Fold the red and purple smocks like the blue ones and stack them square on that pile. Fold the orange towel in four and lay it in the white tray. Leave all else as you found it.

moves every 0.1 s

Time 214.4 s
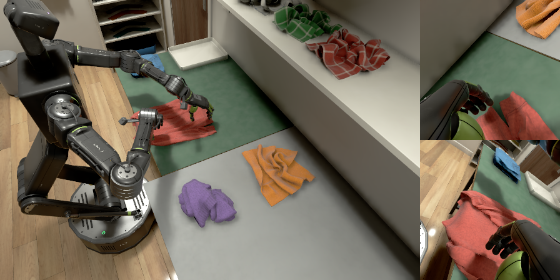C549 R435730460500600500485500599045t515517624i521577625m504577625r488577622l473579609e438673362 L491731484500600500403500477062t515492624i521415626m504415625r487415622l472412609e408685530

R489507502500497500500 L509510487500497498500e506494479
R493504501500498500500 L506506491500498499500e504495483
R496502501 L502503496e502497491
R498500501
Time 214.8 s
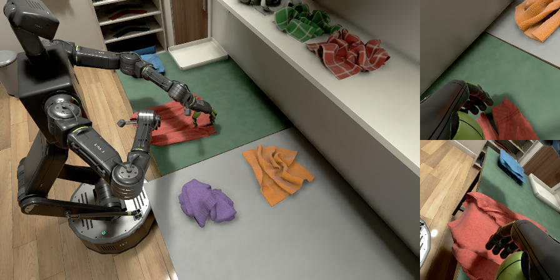C549 R433732460500600500483500599045t515517624i521577625m504577625r488577622l473579609e438675363 L493734480501600501403501474062t515492624i521415626m504415625r487415622l472412609e409683524

L499499501
hold
R498499500t500501500r500498500l500498500
R495500500500499500500t501507500i500497500m500499500 L500500499500499499500
R492503500t500502500m500498500l500498500 L501502497
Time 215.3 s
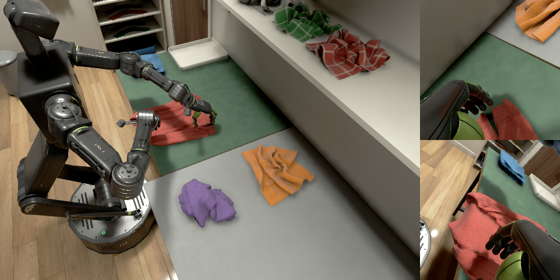C549 R432732460500600500482500598043t515518624i521576625m504577625r488576622l473578609e438675362 L494734480502600501404502474062t515492624i521415626m504415625r487415622l472412609e409683523

R489506501500498500500t501509499i500496500 L501505496500498500500
R487508501500498500500t500499500i500501500m500501500 L501507495500497500500
R488509500500498499500i500501500m500499500 L501509496
R489510500500497500500i500501500 L501510497500498500500
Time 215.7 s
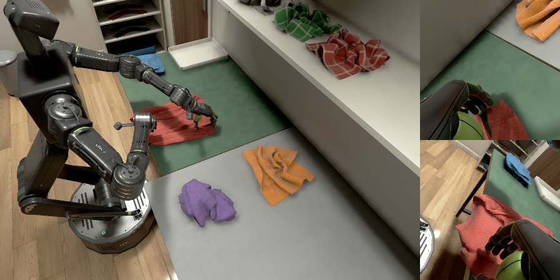C549 R428736460500600500480500598039t515521624i521575625m504576625r488575622l472577609e438677363 L495738478502600501404502471062t515492624i521415626m504415625r487415622l472412609e409684519

R490511501500497500500 L501510498500498500500
R492511501500498500500 L500510499500498500500
R494511500500498500500 L499510500
R495510500500498500500 L498509500500499499500
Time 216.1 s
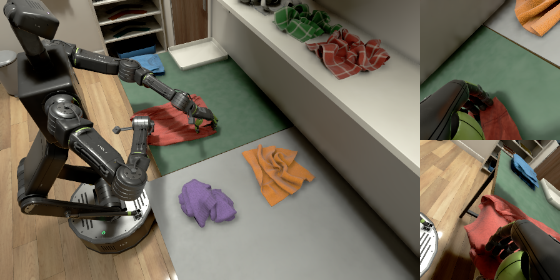C549 R425741460500600500476500597039t515520624i521575625m504574625r488575622l473577609e439679364 L496743477501600501405501468062t515492624i521415626m504415625r487415622l472412609e409687515

R496508501 L499507500
R498505501500499499500 L499504500
R499502500 L498502500
hold
